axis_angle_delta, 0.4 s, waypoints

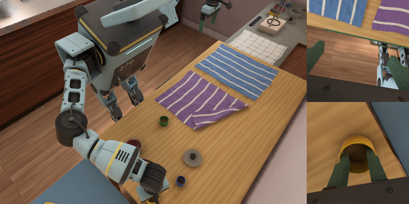R 598 -383 888, 0 0 -100, -34 -94 1, 30. L 268 406 1147, 0 0 -100, 0 -100 0, 110. Base. Camera 741 -546 1745, -42 47 -78, 73 68 1

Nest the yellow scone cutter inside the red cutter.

right position: -0.1 0.1 2.3; rotation: 0.91 -0.42 0.05 0.5; gripper: 3.3
left position: 0.0 0.0 0.0; rotation: 0.52 -0.18 0.84 0.1
base: 0.0 0.0 0.0
